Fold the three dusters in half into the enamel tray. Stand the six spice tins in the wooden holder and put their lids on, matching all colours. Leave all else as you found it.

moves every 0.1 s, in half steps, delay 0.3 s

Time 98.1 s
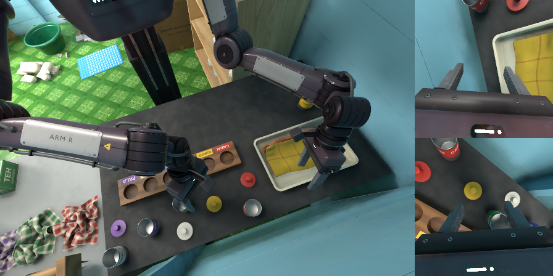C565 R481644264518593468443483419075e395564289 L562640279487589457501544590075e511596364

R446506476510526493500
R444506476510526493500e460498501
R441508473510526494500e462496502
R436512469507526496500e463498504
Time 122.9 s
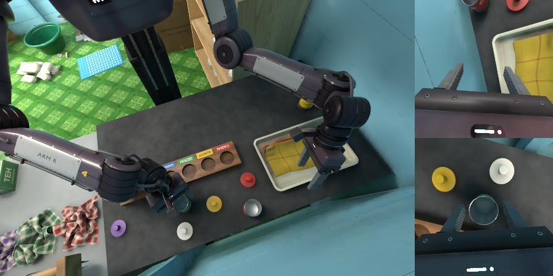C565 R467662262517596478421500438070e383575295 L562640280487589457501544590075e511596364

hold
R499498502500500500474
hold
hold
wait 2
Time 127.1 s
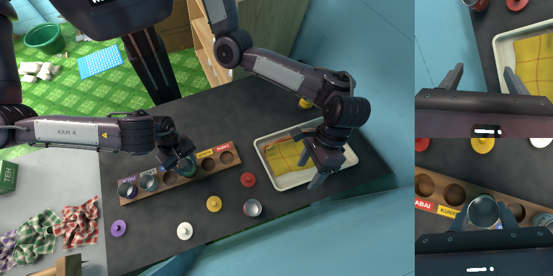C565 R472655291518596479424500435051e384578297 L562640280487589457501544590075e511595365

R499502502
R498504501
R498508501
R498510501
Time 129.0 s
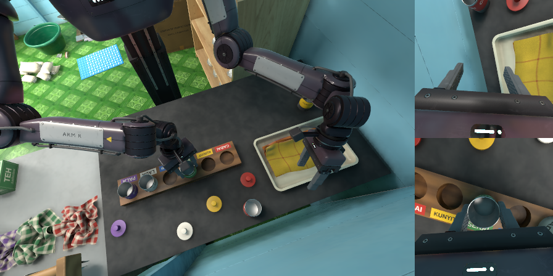C565 R472661291518596479424500435051e384580299 L562640280487589457501544590075e511595365

hold
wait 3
R498490501 L496498501501496502500
R498482501 L492498498501492502500
R498474499 L487498496501488504500
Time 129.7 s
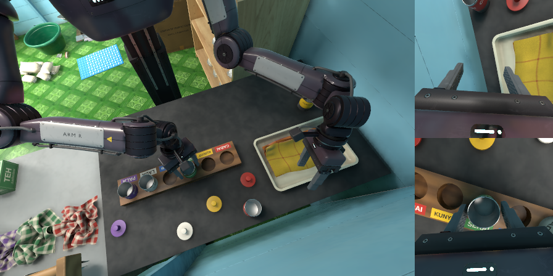C565 R472661291519596479424500435062e384580299 L562640280487589457501544590075e511595365

R498468501e505488491 L485500496502484507500
R496460501 L483500493504480507500
R493454502 L479502492506476508500
R480460503500502500500 L476504491506472510500
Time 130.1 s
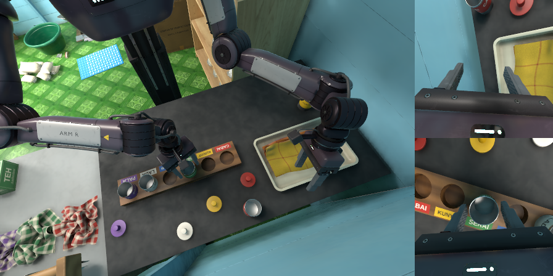C565 R472656291519596478424500435062e384579297 L560640278488589457491542590075e509596365

R463474504500506500500 L474502488505470512500
R446486506502508501500 L472502488505468512500
R438496507502510501497 L472502488507468512500
R433500508501510502500 L474502488507468512500
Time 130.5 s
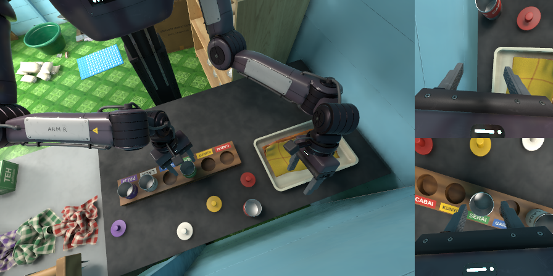C565 R468648291518596478423500436062e381577296 L555641276489590459469537588075e506597365

R434500506501510502500 L475502487505468512500
R436500507502510501496 L474504488505470512500
R436500507502510501497 L474504488505468512500
R433502508502510501500e445478511 L474504488507468512500
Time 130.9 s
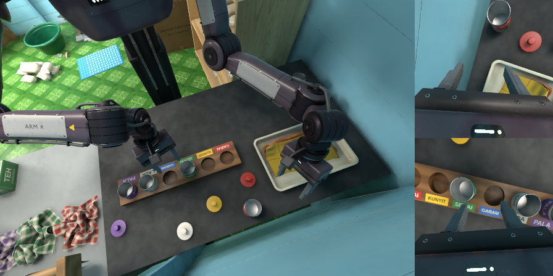C565 R453648293516596478418500442059e369575298 L550642273491591461445528579075e503598365

R433500508502510501500 L474504488506468514500
R436500507502510501500 L476502489504468514500
R436500507502512501497 L474504490505470512500
R436500507501510502500 L474504488507470512500
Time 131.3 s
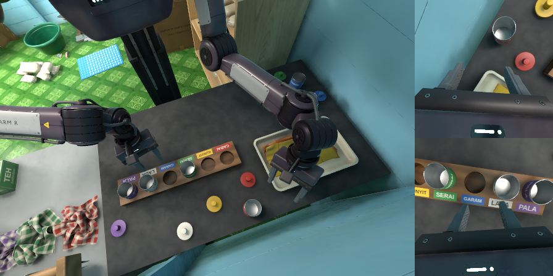C565 R439648294514597478414501449056e356571301 L544643270491592463425518564075e500598365

R435500509501510502500 L476504489507468512500
R436500507502510501500 L476502489505468512500
R436500507502510501497 L474504488505468512500
R435500509502510501500 L472508488504468507500
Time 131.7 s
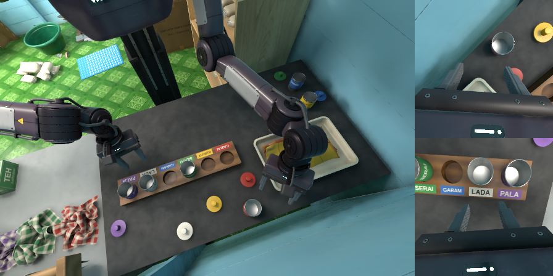C565 R424648295511597478410500456053e343565306 L538645267491593465410507544075e498598364

R437500509502510501500 L475512487501468504497
R438500507502510501500 L475514487501466502500
R438498507502510501497 L473514484500466500500
R441498508502510501500 L475514487500468500500
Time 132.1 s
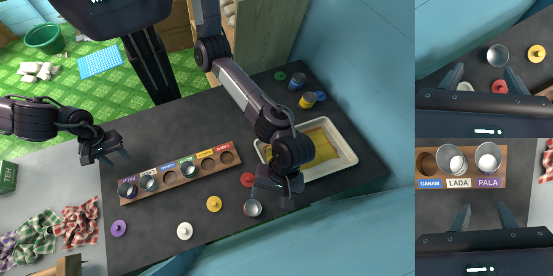C565 R410648296509597479407501464050e332556313 L533647263493594466402500520075e496598364

R448500506502508501500 L478514490500472500500
R459500507499506502500 L482510491500478500500
R465500507499506502500 L486508492500482500500
R474500505502504501500 L489506495500486500500
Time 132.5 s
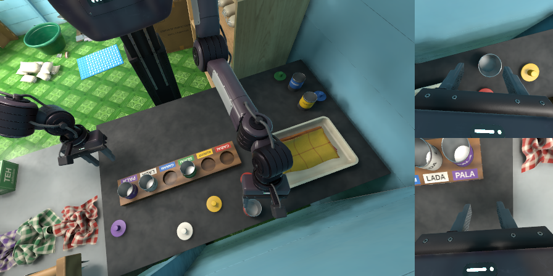C565 R397648297507598480405501470047e324546320 L527650260502594466400500496072e495598364

R482498503 L492502498500490500500
R491498504500502500500
L499500502500498500500
L501500502
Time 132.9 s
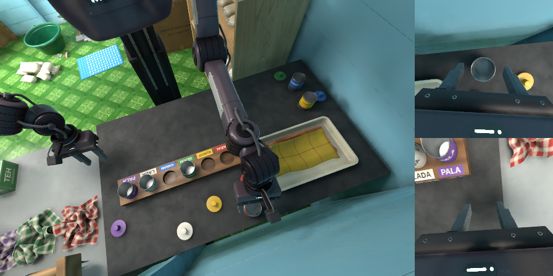C565 R391648298506598481404501473047e322541323 L524652258506594466401500484072e495598364

hold
hold
hold
hold
R503498503 L503500505
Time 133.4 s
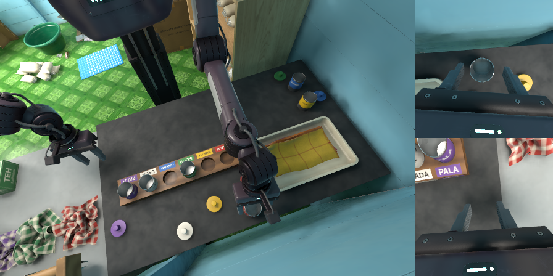C565 R390648298506598481403501474047e322540323 L524652258506594466401500483072e495598363

hold
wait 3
Le518500503
Le533502507
L503498503e536500506
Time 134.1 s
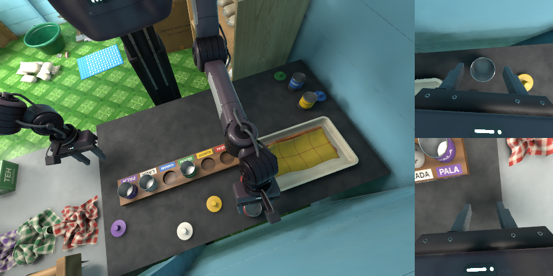C565 R391648298506598481403501474047e322541323 L524652258506594467401500483072e495598364

Le537496502
Le537492500
Le538490496
Le539486494
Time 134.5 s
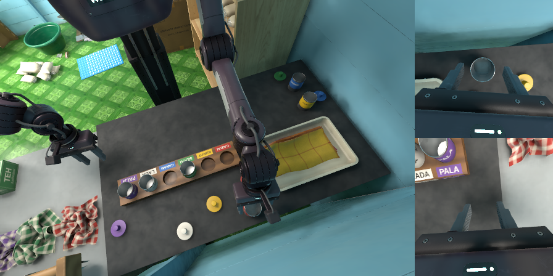C565 R391648298506598481403501474047e322541323 L524652258506594467401501483072e502598365

Le540482491
Le541478489
Le541476487
Le542472483
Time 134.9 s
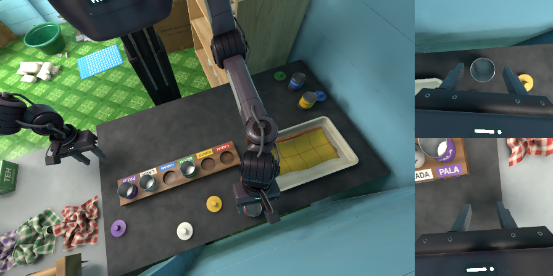C565 R391648298506598481403501474047e322541323 L524652258506594466401501483072e511596365

Le542468483
L499498502e541464480
Le541460480
Le537458479
